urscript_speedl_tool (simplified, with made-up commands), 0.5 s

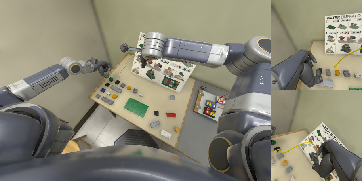R 43 395 397, -5 100 5, 9 -5 99, 1, tips 17 34 106, 19 55 108, 6 45 63, -10 43 56, -22 42 51. L -173 498 415, 50 87 -5, -9 0 -100, 13, tips 18 -27 107, 17 -67 108, 7 -43 74, -10 -41 66, -21 -39 59. Base. Camera 672, 0 87 49, 100 0 0

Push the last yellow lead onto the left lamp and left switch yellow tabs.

right: speedl(in_tool([0.000, 0.000, 0.000, 0.00, 0.00, 0.00]), a=5)
right: rq_move(255)
right: set_thumb([0.000, 0.000, 0.000])
right: set_index([0.000, 0.000, 0.000])
right: set_middle([0.000, 0.000, 0.000])
right: set_ring([0.000, 0.000, 0.000])
right: set_little([0.000, 0.000, 0.000])
left: speedl(in_tool([0.012, 0.015, 0.007, 0.11, -0.12, -0.12]), a=5)
left: rq_move(220)
left: set_thumb([0.000, 0.000, 0.000])
left: set_index([0.000, 0.000, 0.000])
left: set_middle([0.000, 0.000, 0.000])
left: set_ring([0.000, 0.000, 0.000])
left: set_little([0.000, 0.000, 0.000])
set_base([0.000, 0.000, 0.000])
